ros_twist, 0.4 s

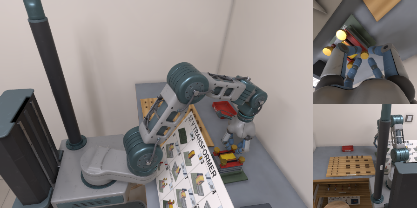R 620 27 100, 0 -1 -100, 100 8 0, 32, tips 0 -26 158, 25 0 157, 0 26 157, -26 0 158. Base. Camera 186 -508 764, 13 79 -60, 99 -15 2

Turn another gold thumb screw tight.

twist: {linear: {x: -0.001, y: 0.000, z: 0.000}, angular: {x: -0.01, y: 0.01, z: 2.18}}
gripper: {position: 0.032}
thumb: {thumb_x: 0.000, thumb_y: 0.000, thumb_z: 0.000}
index: {index_x: 0.000, index_y: 0.000, index_z: 0.000}
middle: {middle_x: 0.000, middle_y: 0.000, middle_z: 0.000}
ring: {ring_x: 0.000, ring_y: 0.000, ring_z: 0.000}
cmd_vel: {linear: {x: 0.000, y: 0.000}, angular: {z: 0.000}}
